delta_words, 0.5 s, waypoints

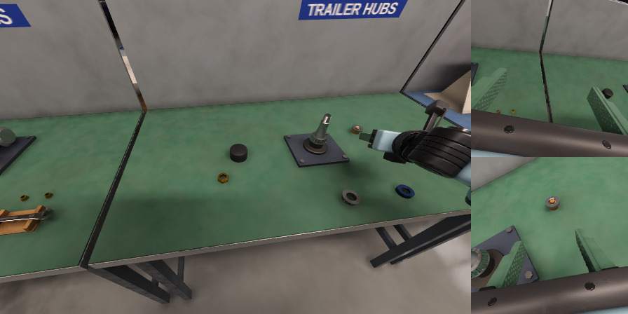R 409 331 403, 20 53 82, 97 1 -25, 68. L -441 39 132, 11 38 92, 99 -2 -11, 110. Base. Camera 428, 0 71 70, 100 0 0

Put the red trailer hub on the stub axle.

R right 198 up 12 near 8 cw 18 open 3 L right 0 B500500500
